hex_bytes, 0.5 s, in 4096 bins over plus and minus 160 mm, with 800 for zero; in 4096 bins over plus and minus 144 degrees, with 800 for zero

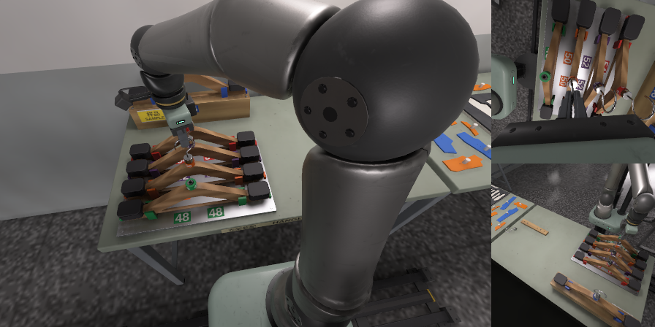R -157 401 387, -1 100 1, -46 -1 89, 4. Base. Camera 627, 0 79 62, 100 0 0

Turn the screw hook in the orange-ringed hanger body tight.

8057FF7FF801801B88FFF800800800
